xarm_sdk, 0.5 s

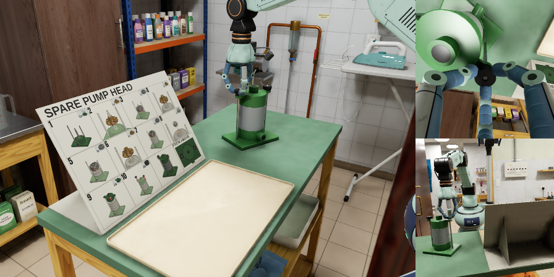R 594 -145 994, 0 0 -100, 33 94 0, 24, tips 0 -19 146, 18 9 146, -16 11 146. Base. Camera 147 805 1296, 46 -78 -42, -86 -51 1
arm.set_servo_cartesian([593.8, -145.1, 993.6, -179.8, -0.1, 160.5])
arm.set_gripper_position(141)
arm.move_thumb(0.0, -19.1, 146.3)
arm.move_index(18.5, 8.9, 146.2)
arm.move_middle(-16.3, 11.2, 146.2)
base.move(0.0, 0.0, 0.0)

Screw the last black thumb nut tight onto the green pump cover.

arm.set_servo_cartesian([593.9, -144.6, 993.5, -179.7, 0.0, 92.7])
arm.set_gripper_position(54)
arm.move_thumb(0.0, -6.2, 140.5)
arm.move_index(0.5, 2.0, 137.3)
arm.move_middle(-1.9, -0.4, 137.8)
base.move(0.0, 0.1, 0.0)
